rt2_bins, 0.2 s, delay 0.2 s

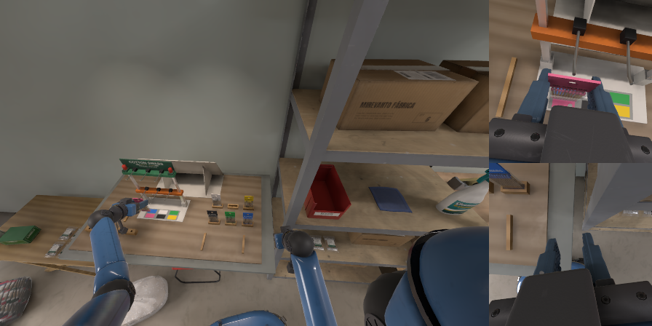R 388 -230 941, 48 -3 -88, -5 -100 1, 31. L 702 403 924, 74 -22 -64, -29 -96 0, 49. Base. Head -12 44. Camera 110 -16 1673, 71 -15 -69, -20 -98 0

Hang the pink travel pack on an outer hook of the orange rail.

0 128 128 128 128 128 128 170 137 125 126 128 128 128 149 128 128 128 128 128
